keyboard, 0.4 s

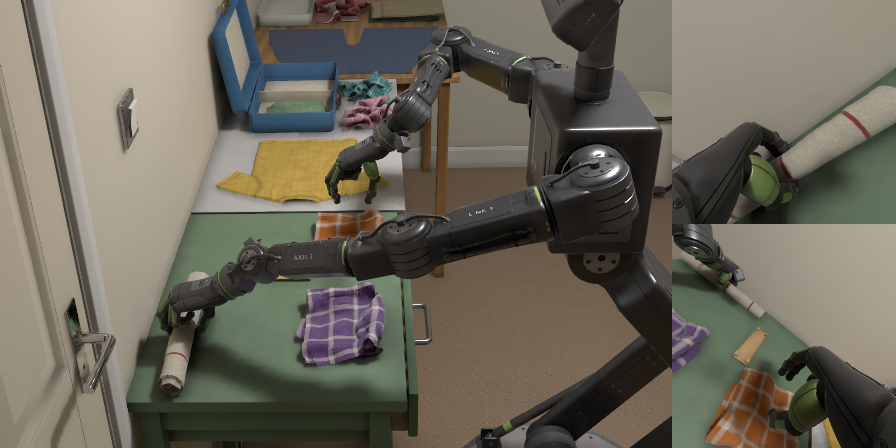R 7 904 1691, -10 100 0, -99 -10 3, 50, tips 15 14 124, 24 79 126, 7 79 126, -10 40 66, -21 39 59. L -325 1025 1406, -31 95 1, 95 31 -3, 32, tips 15 -21 124, 24 -68 126, 6 -68 126, -10 -40 63, -21 -39 56. Base. Camera 1828, -2 50 87, 100 3 0

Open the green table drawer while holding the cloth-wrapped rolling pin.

R> a1 x1 L> d11 r26 s1 x15 ring 0 0 -3 little 0 0 -2
